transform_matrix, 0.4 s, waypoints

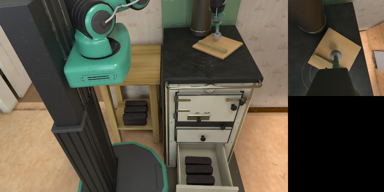R 604 439 911, 21 24 -95, 96 -25 14, 40. Camera 213 -630 1493, -3 74 -68, 100 -3 -8
matrix: 0.206 0.956 0.207 0.604 0.936 -0.255 0.244 0.439 0.286 0.144 -0.947 0.911; gripper: 0.040

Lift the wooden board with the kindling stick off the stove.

matrix: 0.206 0.956 0.209 0.605 0.936 -0.254 0.244 0.440 0.286 0.145 -0.947 0.906
